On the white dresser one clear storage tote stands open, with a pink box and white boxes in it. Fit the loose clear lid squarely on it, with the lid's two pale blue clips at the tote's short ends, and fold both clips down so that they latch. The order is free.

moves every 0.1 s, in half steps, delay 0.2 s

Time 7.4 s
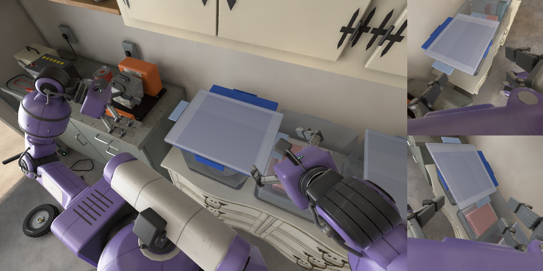C555 R543612312494568573587468538128e598618221 L439628362576565507515493401128e348655332

hold
R500496500 L500494500
R499484498e498484497 L499484498e504490505
R498468497502500499500e497470492 L499470498502500499500e506478505
R499456496e493456487 L499456498e505466504
R499448496e490446483 L498446497e504454502
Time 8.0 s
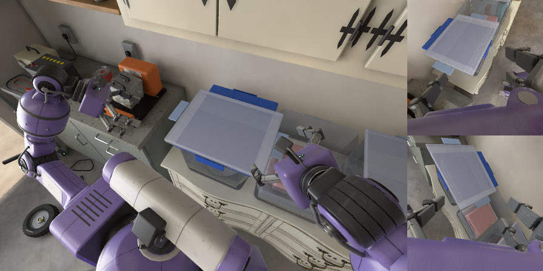C555 R543608312494567574587467537128e597615220 L439624362576565507515493401128e349652333

R499446498e489444481 L500448497e502450499
R499456498502500499500e491452484 L500458497e499458496
R499462498e493458483 L499462498502500499500e498462494
R499468498e494460485 L499466498e497466492
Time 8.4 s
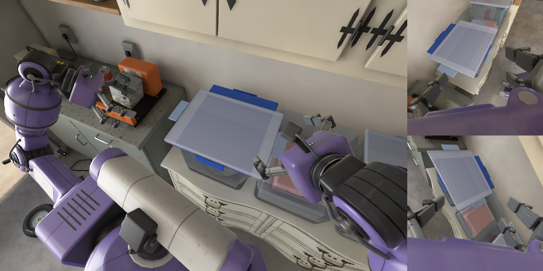C555 R542598311494567574587467537128e595605217 L439614361576565507515493401128e349644333

R499464498e491456481 L499464498e497462492
R499462498e489454478 L500462500e497458492
R499466498e489456478 L500468500e497462490
R499466498e487454475 L499468498e496462488
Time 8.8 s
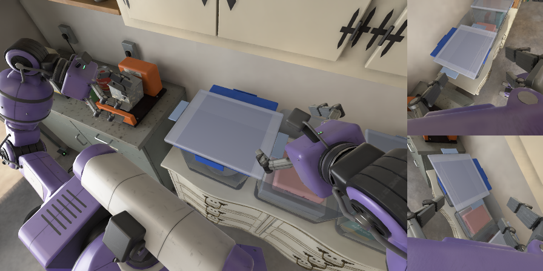C555 R542588311494567574586466537128e593593212 L438605361576564508515494401128e348633331

R499466498502500499500e484452472 L499466498e496462488
R500468500e479442464 L499464498e494456485
R501464502e470430455 L500464500e491452481
R502466503498500501500e458418446 L500468503e492450479
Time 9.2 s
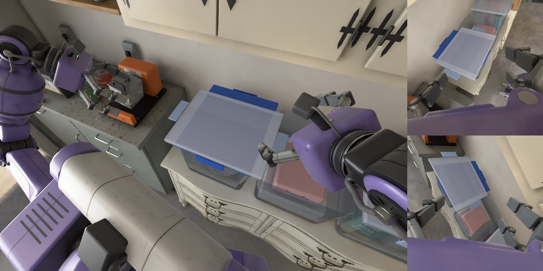C555 R542582311494566575586466537128e590585208 L438598360576564508515494401128e348627329

R504476505e447408440 L502476506e491452477
R504492509498500501500e450422452 L503492508498498501500e493464480
R505504511498500501500 L503506508497498502500
R506510508
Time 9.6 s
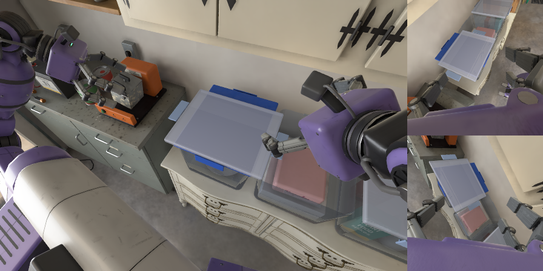C555 R542575311494567574586466537128e581567196 L439591361576564508515494401128e346616325

hold
hold
hold
R493510493499502508460 L496508498495498496460
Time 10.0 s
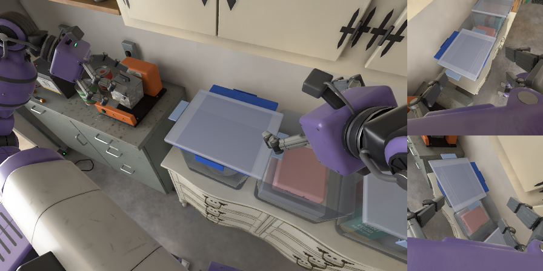C555 R543577313493568573587467538128e578562194 L439593363576565507516492402128e346614324

R494528495496504518460 L497522502489494491460
R498544494494504526460 L502536506483490487460
R496552491495506534500 L502542506479488485500
R493556487493506535500 L502546503477488485500
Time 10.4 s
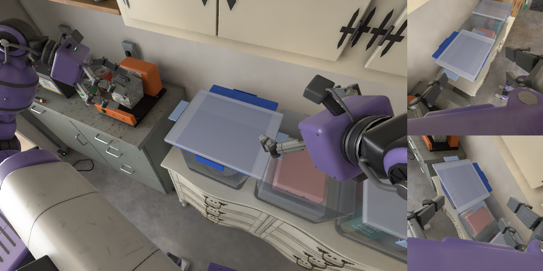C555 R542581312489568572590476537128e580565194 L438596362578562506518486403128e346618323

R492558486493506535460 L501546504477488485460
R492558486493506535460 L496544505477486485460
R492556486493506535462 L495546504477486485464
R492556486492506533500 L500546503477488485500
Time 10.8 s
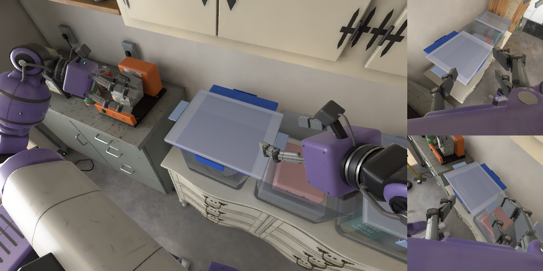C555 R541595309472566570594506532087e596601207 L439608364585552504526464410088e345635318

R493558487492506533500 L501546504477488485500
R495558489493504535500 L499546506478488484500
R492556489493504535500 L499546506478488484500
R492556489495506534500 L499546506477486485500
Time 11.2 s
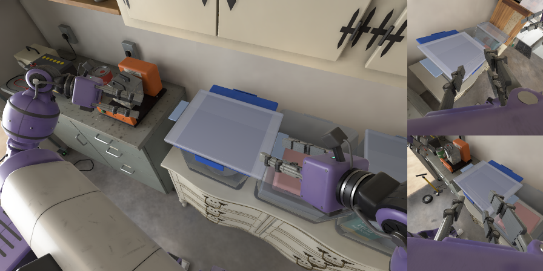C555 R539608306458560568591532527052e596623206 L439618365591542504528446421052e346647310

R493556487493506535500 L499546506477486485500
R493556487493506535500 L499548506477488485500
R493556487493506535500 L499546506475488483500
R493556487492506533500 L499546506475486483500
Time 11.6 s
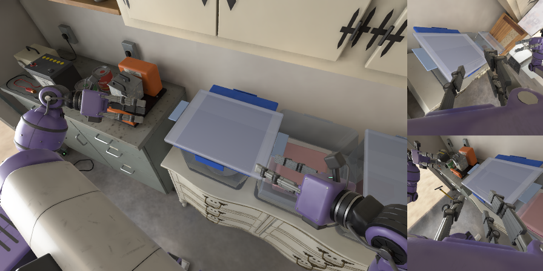C555 R538620304446550568580556522052e589644200 L438629366595532506528429435052e347658302

R493556487492506533500 L499546506477486485500
R493556487495506534500 L499546506478488486500
R495556489495506534500 L499548506477488485500
R493556490493506535500 L497548507478486484500
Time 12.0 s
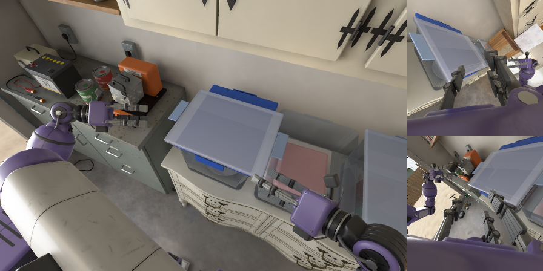C555 R536632301438538568563576515052e577660192 L438639367597521511524416452052e349667293

R493556490493504535500 L497548507478486484500
R495556489493504535500 L499546506477486485500e522536459
R496556488493506535500 L499546506477486485500
R496556488493506535500 L499548506477488485500
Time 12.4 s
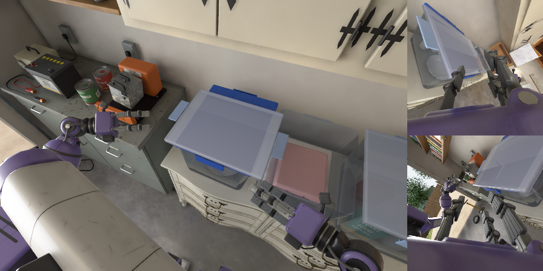C555 R535643299432525569544589510052e566670186 L438648369598513517518407467052e352673286

R493554487492506533500 L497548507477488485500
R493556490492506533500 L499546508477486485500
R495554489494506532500 L499546506477486485500
R496546491494504526500 L499538506481490487500
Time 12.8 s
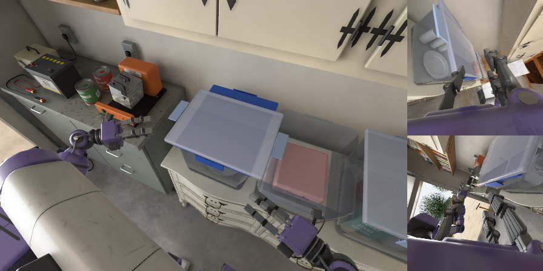C555 R534656296431511571519598503052e550678179 L438659370597505525509401486052e357679277

R497534492495504521500 L500528503486492491500
R499518498498502511500e476510498 L500516503
Re492506503
L500498500500500500500
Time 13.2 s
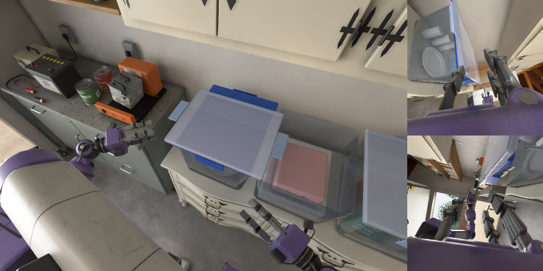C555 R533665295432500574500600500052e538682176 L438666371595500532500400499052e361683271

hold
L503502500
L509520506
R500500500 L518536511
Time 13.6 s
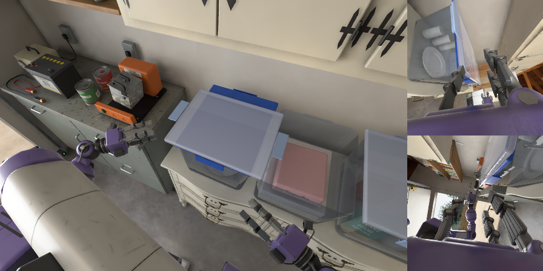C555 R533665295432500574500600500052e537683176 L438666371595500532500400499052e361684271

L535548517
L549546519
L555530517e535520521
L555512514
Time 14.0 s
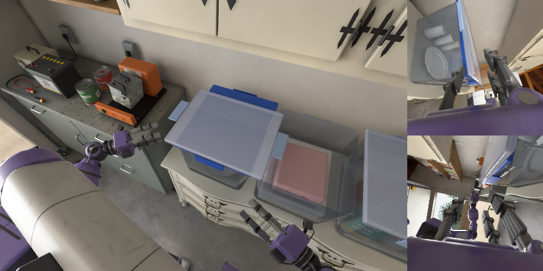C555 R533665295432500574500600500052e537683176 L443675374595500532500400499052e365686272

L547502510
L536498509
L518498504
L506500501
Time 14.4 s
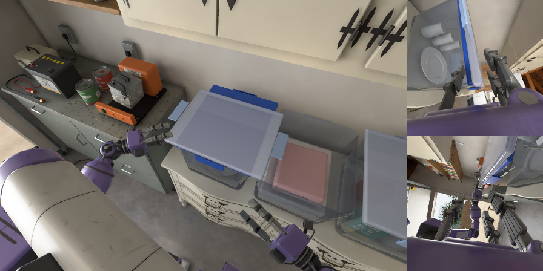C555 R533665295432500574500600500052e537683176 L454677377595500532500400499052e371690277

hold
hold
L500500500500500500460
L500500500500500500460
L500500500500500500460
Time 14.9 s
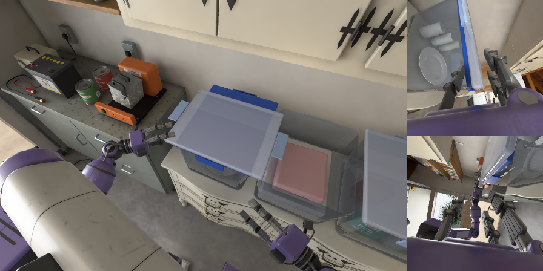C555 R533665295432500574500600500052e537683176 L456677377595500532500400499052e372690278

hold
L500500500500500500460
L500500500500500500466
hold
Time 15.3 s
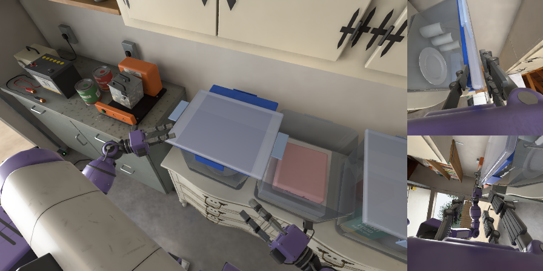C555 R533665295432500574500600500052e537683176 L456677377595500532500400499024e372690278

L500498500
L498498501
L489498508500508500500
L476498515500516500500
L463496524500522500500
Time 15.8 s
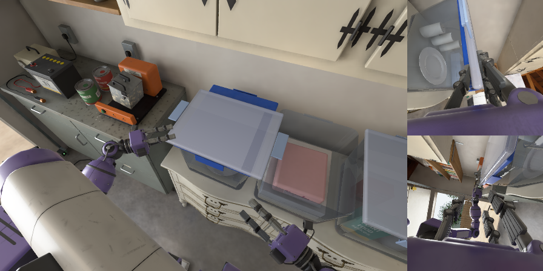C555 R533665295432500574500600500052e537683176 L456677377595500532500400500021e372689280

L456496532500524500500
L457496533500526500500
L462498533500526500500
L466500532501526502500
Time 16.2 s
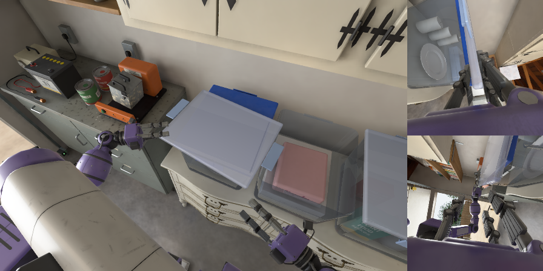C555 R533665295432500574500600500052e537683176 L448677382599500515500400500021e370686291

L471502531501528502500
L472504530501528502500
L477504529501526502500
L485504523501520502500
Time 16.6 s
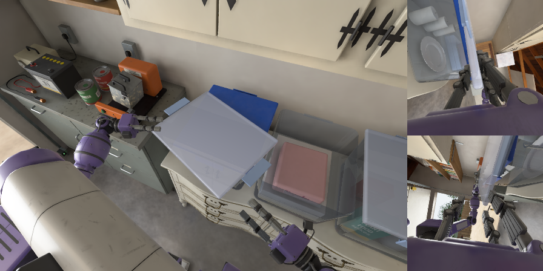C555 R533665295432500574500600500052e537683176 L440676390599499489499400500021e373675315

L489502515501514502500
L493502507500508503500
hold
hold
